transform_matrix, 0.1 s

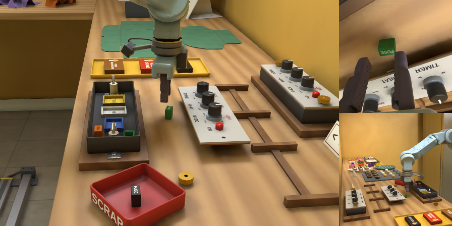R 678 66 60, 1 0 -100, 24 97 0, 31. Camera 571 -777 398, 12 90 -42, 99 -12 3
matrix: -0.970 0.242 0.006 0.678 0.242 0.970 0.000 0.066 -0.006 0.002 -1.000 0.060; gripper: 0.031

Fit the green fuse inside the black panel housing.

matrix: -0.966 0.258 0.007 0.680 0.258 0.966 0.001 0.065 -0.006 0.002 -1.000 0.057
